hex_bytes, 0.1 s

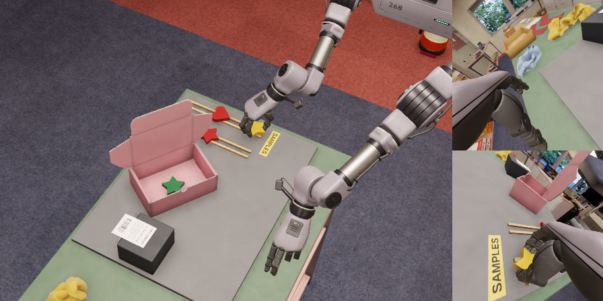R 184 1561 1361, 0 100 0, -91 0 -41, 36, tips 15 20 124, 23 71 125, 5 72 125, -11 40 61, -27 38 56. L 226 1488 874, 0 100 0, 46 0 89, 96, tips 15 12 123, 26 -105 124, 5 -106 125, -11 -40 66, -27 -37 59. Base. Camera 1595, 4 77 63, 100 -6 0

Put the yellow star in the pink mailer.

84683F76980280280CC6A8008008008008008008008008008008077F08008067F2800800800800800800000800800800800800800800800800800800800800800800800800800
